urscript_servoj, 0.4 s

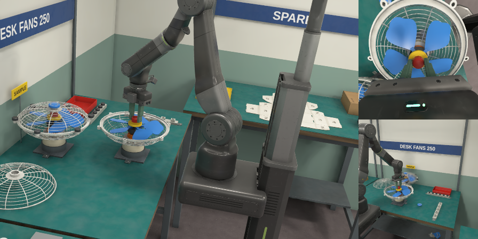R joints 17 28 106 0 46 99, 407 -175 168, 0 0 -100, -90 43 0, 30. Torso joints 491. Base. Camera 60 1419 865, 10 -92 -39, -98 -15 12
servoj([0.2973, 0.4833, 1.8484, -0.0031, 0.8089, 1.7227])
rq_move(185)
set_torso([0.491])
set_base([0.000, 0.000, 0.0000])

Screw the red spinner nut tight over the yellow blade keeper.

servoj([0.2991, 0.4865, 1.8450, -0.0023, 0.8127, 2.5939])
rq_move(255)
set_base([0.000, 0.000, -0.0001])
